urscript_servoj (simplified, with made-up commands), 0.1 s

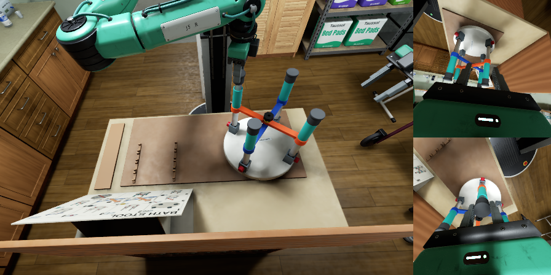R joints 84 18 -83 118 87 -97 33, 420 12 345, 0 1 -100, -92 40 0, 35. L joints 75 81 -84 102 124 -65 -73, 517 398 315, 8 -64 -76, 99 13 0, 50. Torso joints 772. Base. Camera 916 -107 766, -54 0 -84, 8 100 -5
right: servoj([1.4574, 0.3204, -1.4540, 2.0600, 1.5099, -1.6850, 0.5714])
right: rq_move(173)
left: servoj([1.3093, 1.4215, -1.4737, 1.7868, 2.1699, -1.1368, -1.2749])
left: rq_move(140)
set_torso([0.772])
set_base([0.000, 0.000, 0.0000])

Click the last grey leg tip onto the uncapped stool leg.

right: servoj([1.4401, 0.3212, -1.4708, 2.0594, 1.4836, -1.6730, 0.5693])
right: rq_move(195)
set_base([0.000, 0.000, 0.0002])
